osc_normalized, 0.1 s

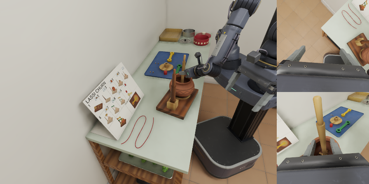R 392 -141 218, 14 -85 -50, -99 -17 0, 45. L 447 309 384, 34 0 -94, 0 -100 0, 110. Base. Camera 889 613 781, -19 -76 -63, -95 31 -9

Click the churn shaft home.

[-0.010, 0.053, 0.052, 0.027, 0.000, -0.007, 0.18, 0.000, 0.002, -0.001, 0.000, 0.000, 0.000, -1.00, 0.000, 0.000, 0.000]
